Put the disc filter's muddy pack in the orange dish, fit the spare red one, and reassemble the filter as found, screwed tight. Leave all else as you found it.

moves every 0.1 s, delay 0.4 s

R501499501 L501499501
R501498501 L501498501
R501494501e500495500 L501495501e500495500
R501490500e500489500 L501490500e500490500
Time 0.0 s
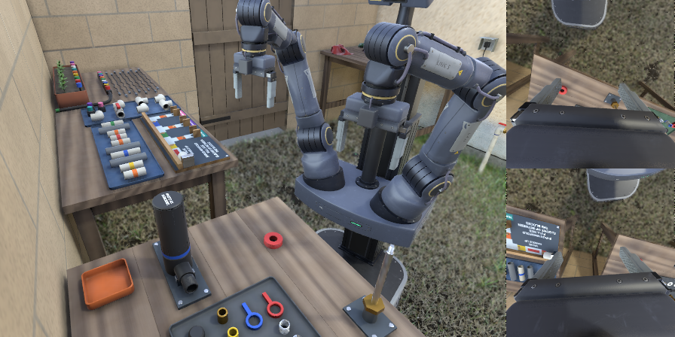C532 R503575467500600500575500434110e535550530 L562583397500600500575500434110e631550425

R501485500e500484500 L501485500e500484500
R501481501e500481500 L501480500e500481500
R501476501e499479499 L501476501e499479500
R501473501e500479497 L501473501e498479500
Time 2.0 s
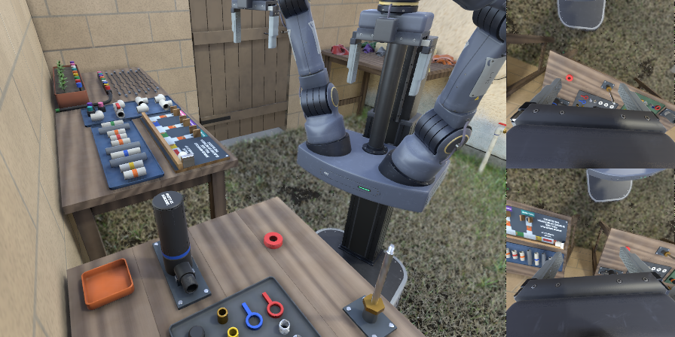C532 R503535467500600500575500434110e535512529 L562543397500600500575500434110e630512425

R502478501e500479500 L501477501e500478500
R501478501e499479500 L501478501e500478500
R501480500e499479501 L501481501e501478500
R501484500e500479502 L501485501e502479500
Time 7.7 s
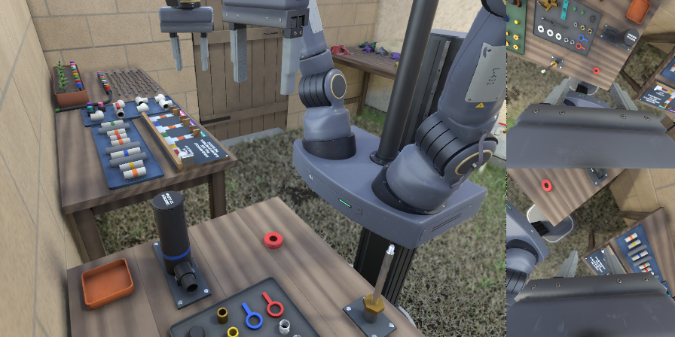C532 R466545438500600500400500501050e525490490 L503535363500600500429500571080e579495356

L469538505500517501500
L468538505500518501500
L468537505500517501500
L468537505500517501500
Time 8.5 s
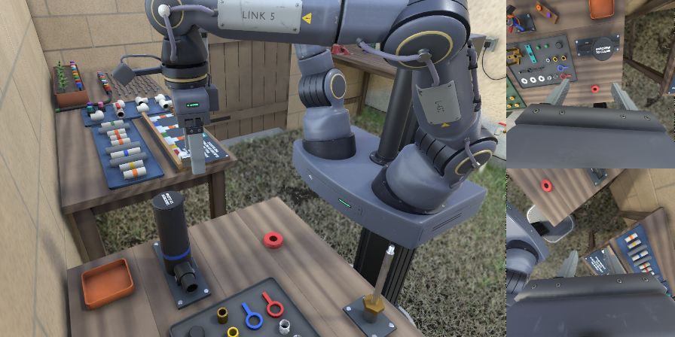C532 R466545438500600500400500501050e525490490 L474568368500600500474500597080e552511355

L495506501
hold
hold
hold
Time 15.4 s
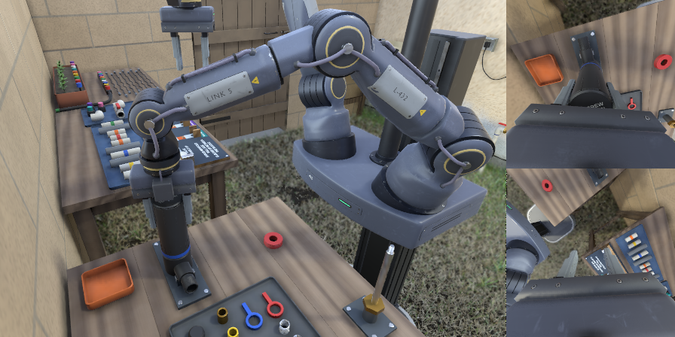C532 R466545438500600500400500501050e525490490 L460605370500600500596500528057e534521382

L501499500500451500500
L502500500500461500511
L502500500500477500500
L502500500500492500500
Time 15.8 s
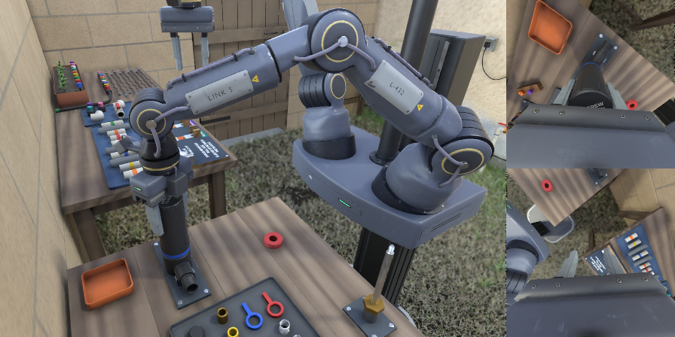C532 R466545438500600500400500501050e525490490 L460605370500600500545500590057e533521387

hold
L501499500500503500500
L501499500500518500500
L501499500500536500500
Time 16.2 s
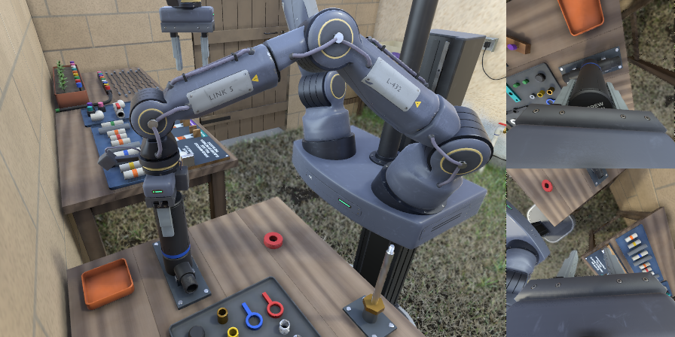C532 R466545438500600500400500501050e525490490 L460605370500600500489500599061e532522391

L502499499500548500500
L502499499500553500500
L501499500500554500500
L501499500500555501500
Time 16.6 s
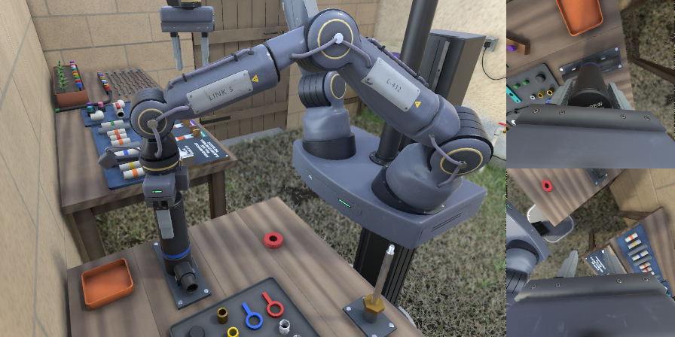C532 R466545438500600500400500501050e525490490 L460605370500600500499500600068e532522390

L501499500500556501500
L502499499500556500500
L501499500500556500500
L501499500500556500500
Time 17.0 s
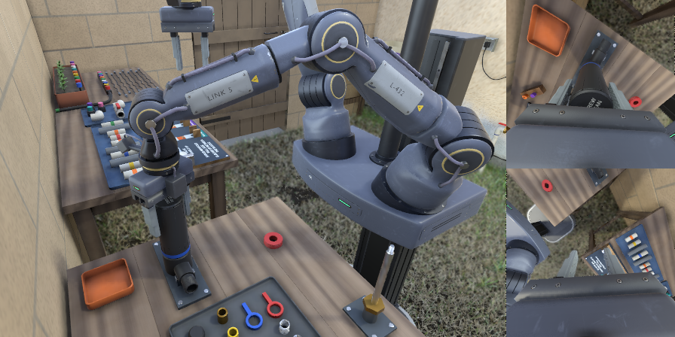C532 R466545438500600500400500501050e525490490 L460605370500600500567500574068e533521385

L501499500500556500500
L502499499500554500500
L502499500500555500500
L502500500500556500500
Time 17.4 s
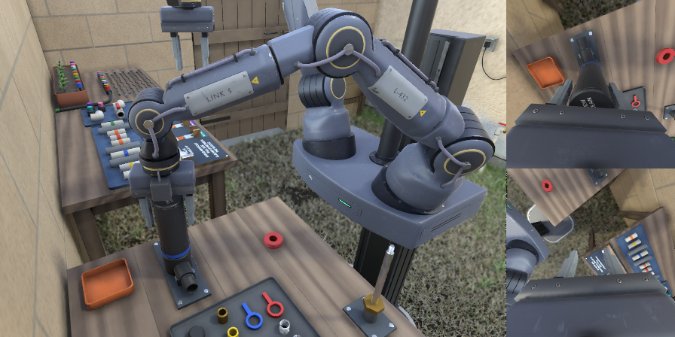C532 R466545438500600500400500501050e525490490 L460605370500600500600500501068e534520380

L501500500500555500500
L501499500500555500500
L501499500500555501500
L501499500500555501500
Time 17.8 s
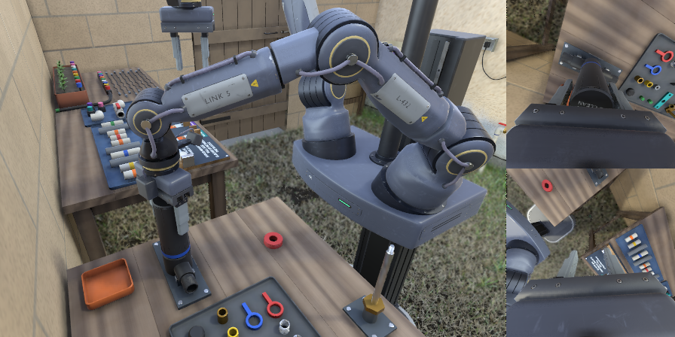C532 R466545438500600500400500501050e525490490 L460605370500600500568500426068e535521374

L502499500499555500500
L502499500499556500500
L501500500500556500500
L501500500500555500500
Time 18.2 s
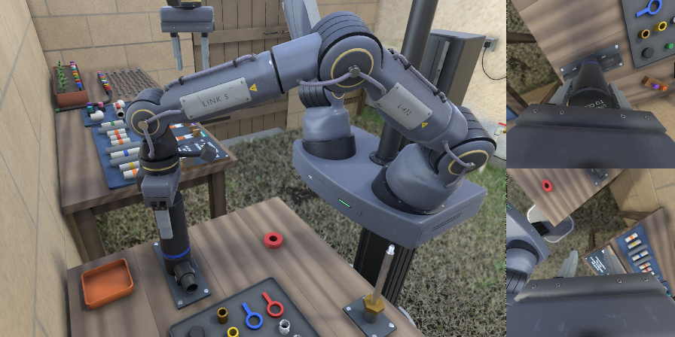C532 R466545438500600500400500501050e525490490 L460605370500600500493500400068e535522370

L501499500500554500500
L502499500500556500500
L502499500500556501500
L501499500500556501500
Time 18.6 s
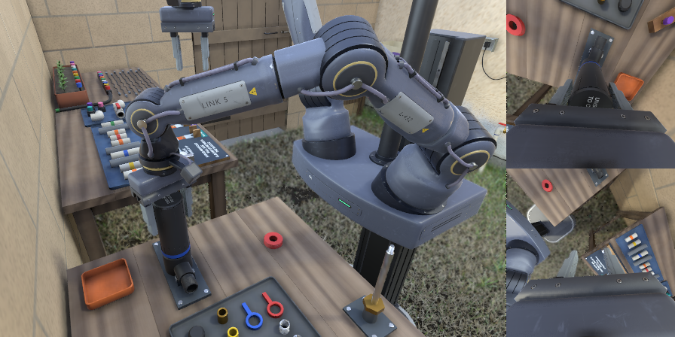C532 R466545438500600500400500501050e525490490 L460605370500600500421500439068e535524365

L501499500500556500500
L501500500500555500500
L501500500500555500500
L502499500499554500500
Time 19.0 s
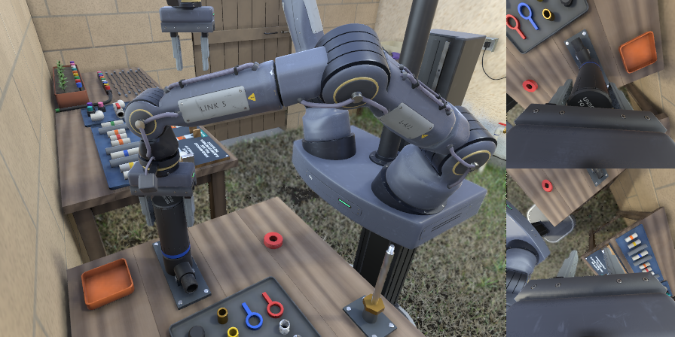C532 R466545438500600500400500501050e525490490 L460605370500600500401500515068e536526361

L502499500500548501500
L501499500500539501500
L501499499500523500500
L501499500500508500500
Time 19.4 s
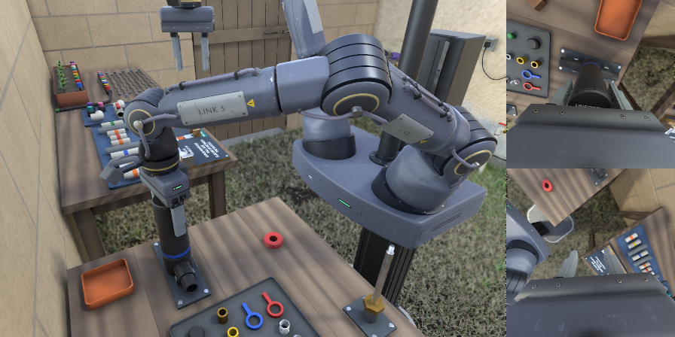C532 R466545438500600500400500501050e525490490 L460605370500600500445500583068e536529357

hold
L501499500500500500460
L501499500500500500460
L501500500500500500460
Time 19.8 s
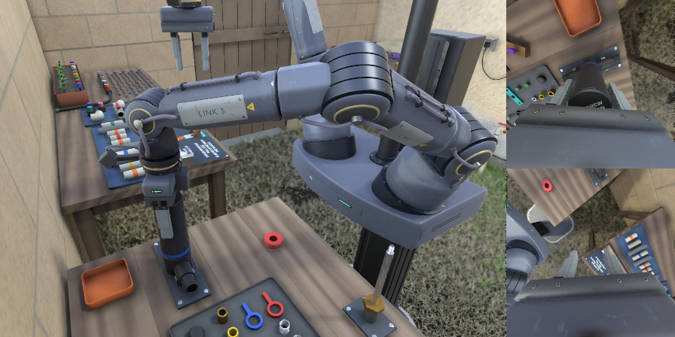C532 R466545438500600500400500501050e525490490 L460605370500600500498500600068e536530355

L502500500500500500460
L502500500500499500490
L502500500500499500490
L502500500500500500490
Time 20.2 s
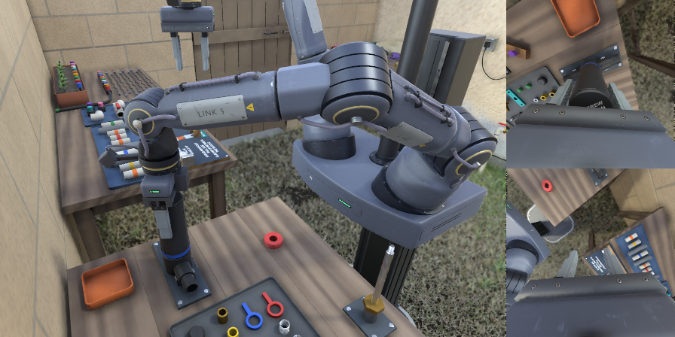C532 R466545438500600500400500501050e525490490 L460605370500600500499500600063e536530355

hold
hold
hold
hold
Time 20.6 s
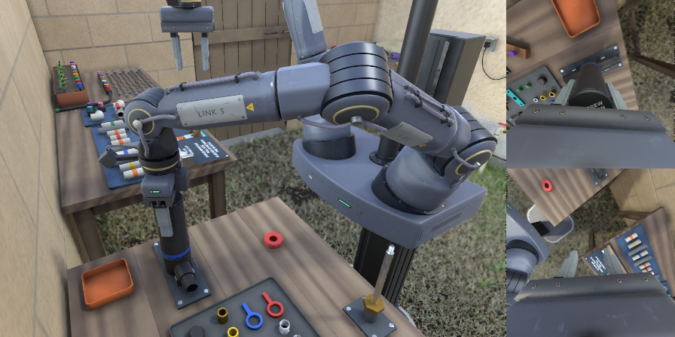C532 R466545438500600500400500501050e525490490 L460605370500600500498500600058e536530355

L502499500500482500500
L502499500500463500500
L502499500500451500500
L502499501500447500500
L501499501500444500500
L501499501500444500500e499498506
L501499502501445500500
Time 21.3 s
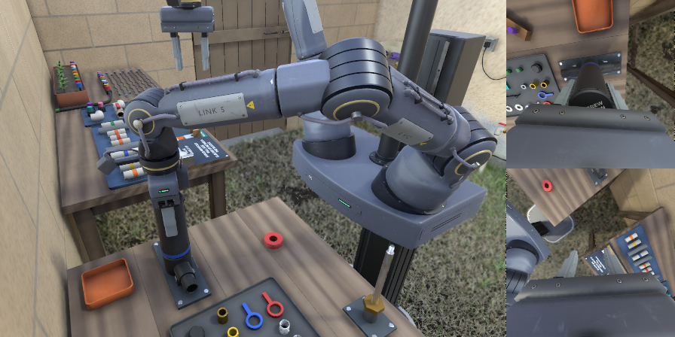C532 R466545438500600500400500501050e525490490 L460605370500600500464500593058e536529356

L501499502501444500500
L501499502501445500500
L500500502501445500500
L500500502501444500500
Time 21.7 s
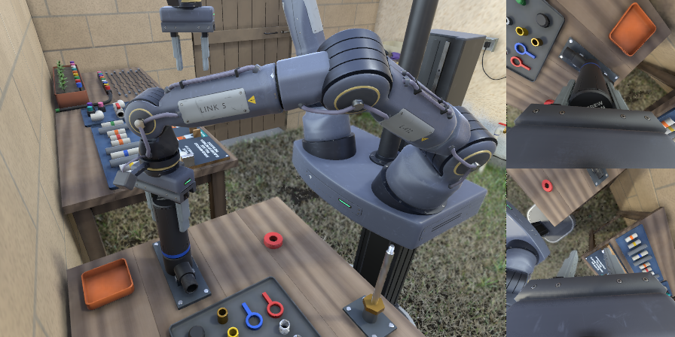C532 R466545438500600500400500501050e525490490 L460605370500600500407500537058e536527359

L500500502501444501500
L499500502501444501500
L499500502501446501500
L499500501500445501500
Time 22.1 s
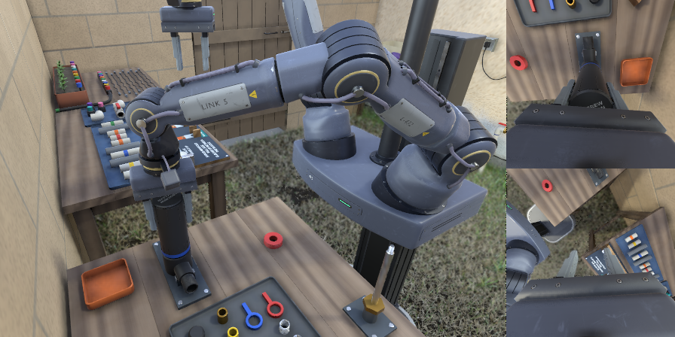C532 R466545438500600500400500501050e525490490 L460604370500600499409500458058e536525363

L498500501500444501500
L498500501500444501500
L498500500500444501500
L498500500500446501500
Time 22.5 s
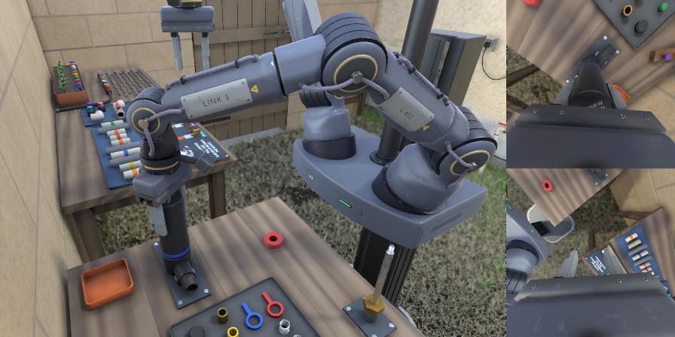C532 R466545438500600500400500501050e525490490 L461604370501600500469500405058e536523367

L498500500500445501500
L499500499500444501500
L499500499500444501500
L499500499500444501500
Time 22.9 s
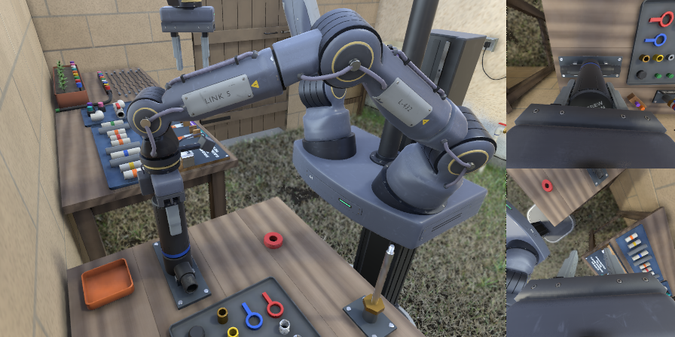C532 R466545438500600500400500501050e525490490 L461604370501600500549500413058e535521372

L499500499500445501500
L500500499500445501500
L500500499500444500500
L500500499500444500500
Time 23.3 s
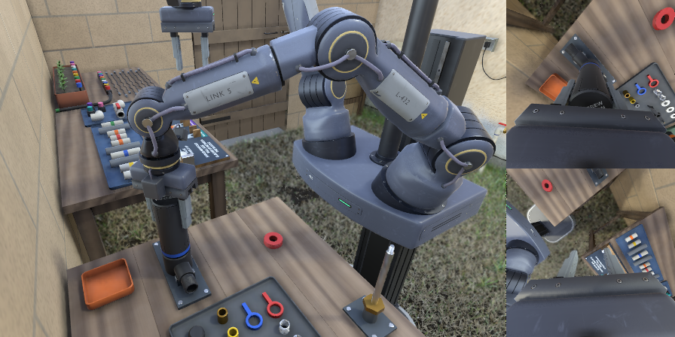C532 R466545438500600500400500501050e525490490 L460604370500600500597500477058e534520377

L501500499500443500500
L501500499500444500500
L501500499500446500500
L501500499500452500500
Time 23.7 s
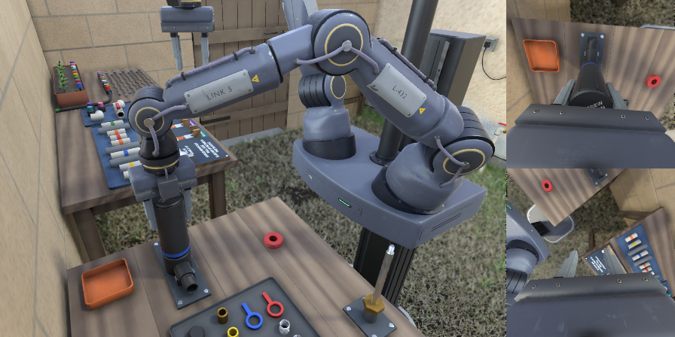C532 R466545438500600500400500501050e525490490 L460604370500600500583500556058e534520383

L502500500500460500510
L502500500500477500500
hold
L502500500500499500500
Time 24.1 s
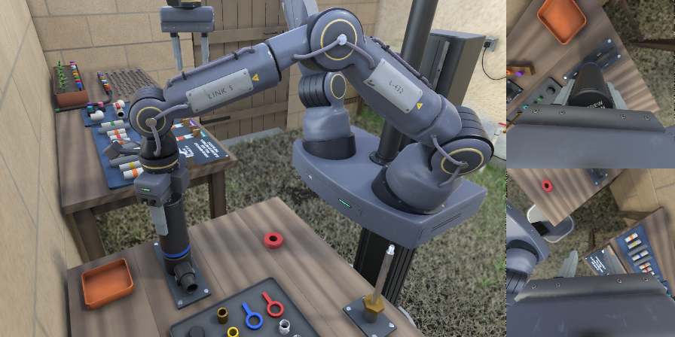C532 R466545438500600500400500501050e525490490 L460604370500600500517500599058e533521388

hold
hold
L501499500500503500500
L501499500500519500500
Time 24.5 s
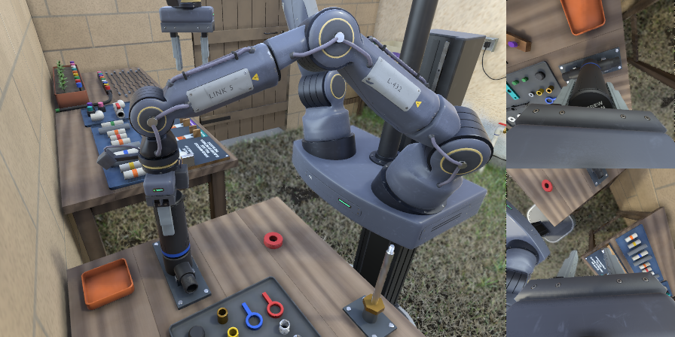C532 R466545438500600500400500501050e525490490 L460604370500600500488500599060e533522390

L501499500500536500500
L501499499500547501500
L501499500500553501500
L502499500500554500500
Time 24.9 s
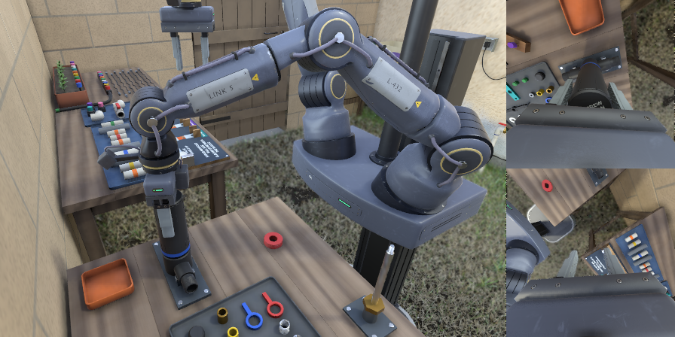C532 R466545438500600500400500501050e525490490 L460604370500600500493500600068e532522390

L502499500500554500500
L501499499500555500500
L501499499500555500500
L501499500500556500500
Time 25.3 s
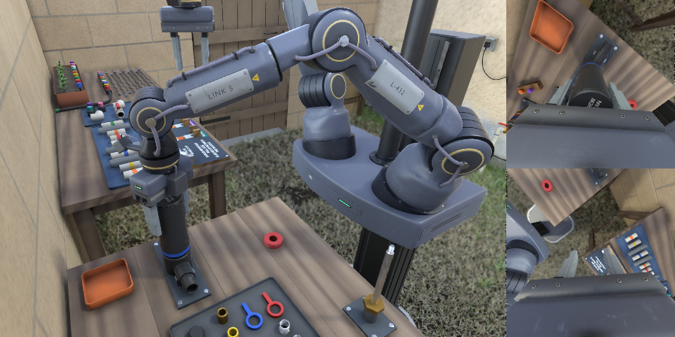C532 R466545438500600500400500501050e525490490 L460604370500600500560500580068e533521386

L502499500500556500500
L502499500500555500500
L502500500500556500500
L501500500500556501500
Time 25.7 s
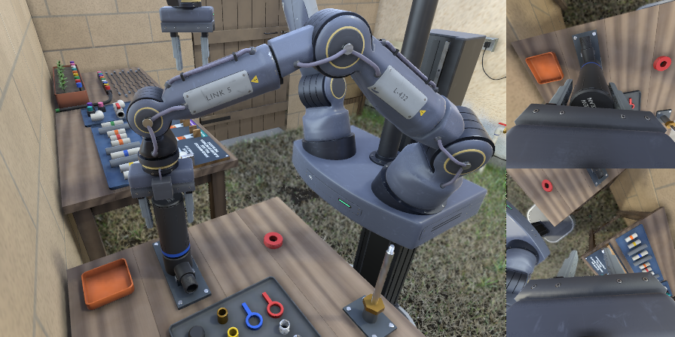C532 R466545438500600500400500501050e525490490 L460604370500600500599500511068e534520381

L501499500500556501500
L501498500500554500500
L501499500499555500500
L502500500499555500500
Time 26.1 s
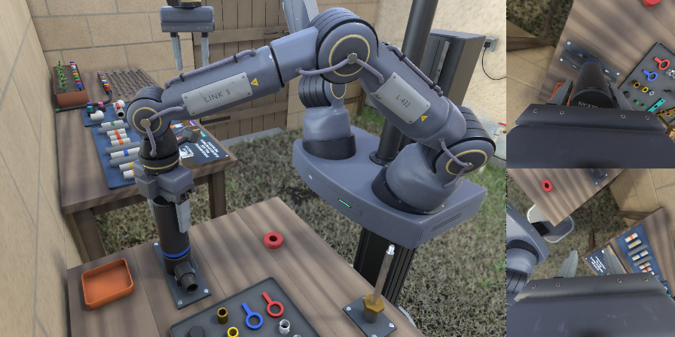C532 R466545438500600500400500501050e525490490 L460604370500600500575500433068e535521376

L502499500500556500500
L501499500500555500500
L501500500500555500500
L501500500500556500500
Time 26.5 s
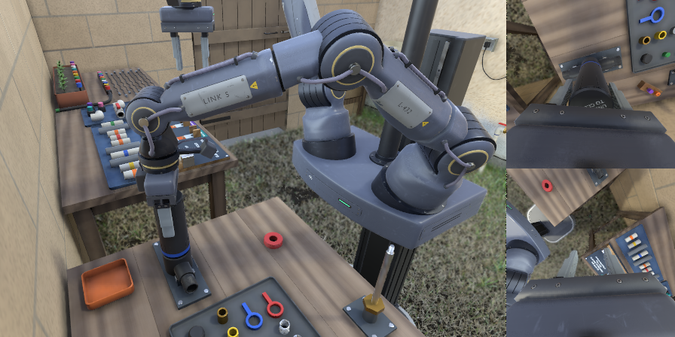C532 R466545438500600500400500501050e525490490 L460604370500600500503500400068e535522371

L501499500500556500500
L502499500500555500500
L502499500500555501500
L502499500500556501500
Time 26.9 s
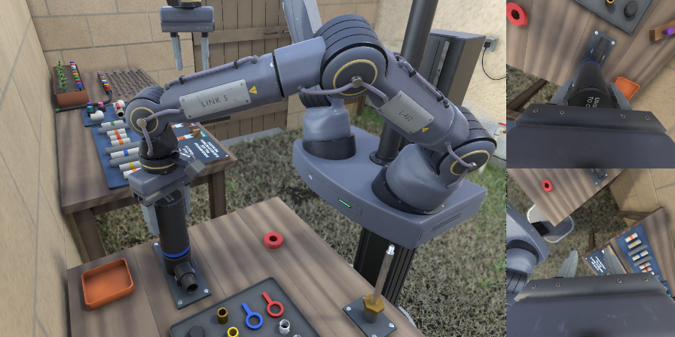C532 R466545438500600500400500501050e525490490 L460604370500600500429500430068e536523366

L501499500499554500500
L501500500499555500500
L501499500500557500500
L501499500500555500500
